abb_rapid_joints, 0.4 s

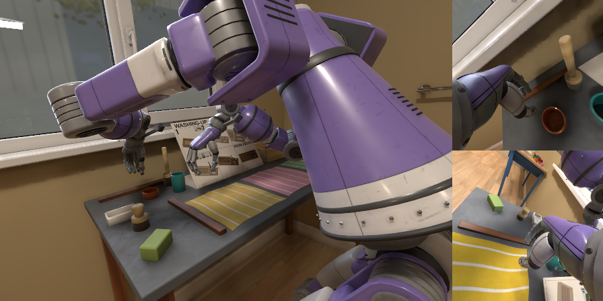R joints 54 15 -45 124 42 -92 -5, 370 55 124, 0 -1 -100, 34 94 -1, 36, tips 15 22 124, 21 72 125, 4 72 126, -12 73 122. L joints 97 40 -81 84 46 -59 53, 639 179 105, 0 0 -100, -100 0 0, 34, tips 15 -23 124, 21 -71 125, 4 -71 125, -12 -72 122. Torso joints 420. Base. Camera -205 453 329, 74 -64 -21, -66 -74 -8
T_ROB_R: MoveAbsJ [54.3,15.2,-44.5,123.9,42.0,-91.5,-5.1], vmax, fine, tool0;
T_ROB_R: g_MoveTo 35.6;
T_ROB_R: Set_thumb [15.1,21.6,124.1];
T_ROB_R: Set_index [21.3,72.1,125.0];
T_ROB_R: Set_middle [4.0,72.3,125.7];
T_ROB_R: Set_ring [-12.3,73.1,121.8];
T_ROB_L: MoveAbsJ [96.8,40.1,-81.4,84.5,46.1,-59.3,53.3], vmax, fine, tool0;
T_ROB_L: g_MoveTo 33.7;
T_ROB_L: Set_thumb [14.9,-22.7,124.2];
T_ROB_L: Set_index [21.0,-71.5,125.4];
T_ROB_L: Set_middle [4.0,-71.3,125.2];
T_ROB_L: Set_ring [-12.3,-71.9,121.7];
Set_torso [420.3];
Set_base [0.0,0.0,0.0];

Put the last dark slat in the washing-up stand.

T_ROB_R: MoveAbsJ [56.5,12.3,-48.6,118.5,47.0,-88.9,-14.3], vmax, fine, tool0;
T_ROB_R: g_MoveTo 35.8;
T_ROB_R: Set_thumb [15.3,21.3,124.2];
T_ROB_R: Set_index [21.3,72.3,125.0];
T_ROB_R: Set_middle [4.0,72.6,125.9];
T_ROB_R: Set_ring [-12.3,73.0,121.8];
T_ROB_L: MoveAbsJ [96.2,34.3,-81.4,72.4,47.4,-54.4,48.4], vmax, fine, tool0;
T_ROB_L: g_MoveTo 33.8;
T_ROB_L: Set_thumb [15.0,-22.4,124.3];
T_ROB_L: Set_index [21.0,-71.6,125.3];
T_ROB_L: Set_middle [4.0,-72.0,125.2];
T_ROB_L: Set_ring [-12.4,-72.3,121.7];
Set_base [0.0,-0.2,0.0];
